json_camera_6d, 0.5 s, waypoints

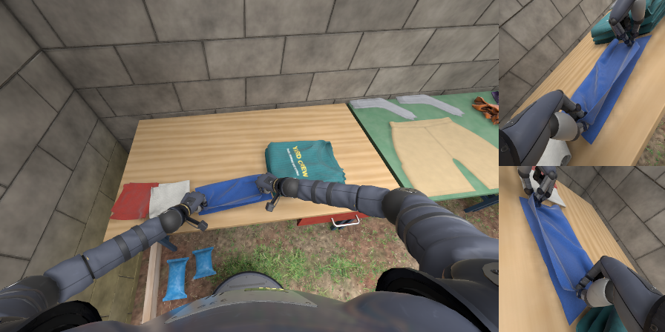R 57 114 865, -3 46 89, -75 -60 28, 0, tips 11 41 124, 17 50 125, 6 45 63, -10 43 56, -22 42 51. L -201 175 820, 4 44 90, -28 87 -41, 0, tips 15 -42 124, 24 -47 125, 6 -48 126, -10 -43 56, -22 -42 51. Base. Head -5 55. Camera 1596, 0 -57 -82
{"right": {"position": [0.057, 0.114, 0.865], "rotation": [-0.665, 0.652, -0.366, -0.746, -0.601, 0.285], "gripper": 0.000, "thumb": [0.011, 0.041, 0.124], "index": [0.017, 0.050, 0.125], "middle": [0.006, 0.045, 0.063], "ring": [-0.010, 0.043, 0.056], "little": [-0.022, 0.042, 0.051]}, "left": {"position": [-0.201, 0.175, 0.820], "rotation": [0.958, 0.236, -0.162, -0.283, 0.865, -0.414], "gripper": 0.000, "thumb": [0.015, -0.042, 0.124], "index": [0.024, -0.047, 0.125], "middle": [0.006, -0.048, 0.126], "ring": [-0.010, -0.043, 0.056], "little": [-0.022, -0.042, 0.051]}, "base": [0.000, 0.000, 0.000], "head": [-0.088, 0.960]}

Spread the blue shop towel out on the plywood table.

{"right": {"position": [0.060, 0.117, 0.865], "rotation": [-0.654, 0.657, -0.375, -0.756, -0.574, 0.315], "gripper": 0.000, "thumb": [0.019, 0.074, 0.108], "index": [0.024, 0.018, 0.107], "middle": [0.006, 0.044, 0.063], "ring": [-0.010, 0.043, 0.056], "little": [-0.021, 0.041, 0.051]}, "left": {"position": [-0.201, 0.180, 0.819], "rotation": [0.951, 0.253, -0.177, -0.307, 0.835, -0.456], "gripper": 0.000, "thumb": [0.019, -0.073, 0.108], "index": [0.018, -0.033, 0.118], "middle": [0.004, -0.032, 0.116], "ring": [-0.010, -0.043, 0.056], "little": [-0.021, -0.041, 0.051]}, "base": [0.000, 0.000, 0.000], "head": [-0.085, 0.960]}
